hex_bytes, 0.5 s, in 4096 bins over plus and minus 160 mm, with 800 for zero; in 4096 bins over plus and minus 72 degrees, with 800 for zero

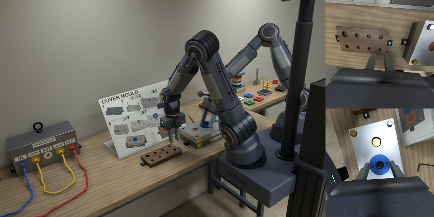R 182 652 1239, -31 94 -14, -42 -1 91, 61. L 6 645 1084, 0 100 0, 84 0 54, 24. Base. Camera 732, -3 41 91, 100 7 0

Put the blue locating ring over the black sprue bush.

80180880A80B7FE8044D1800800800800800800C82800800800
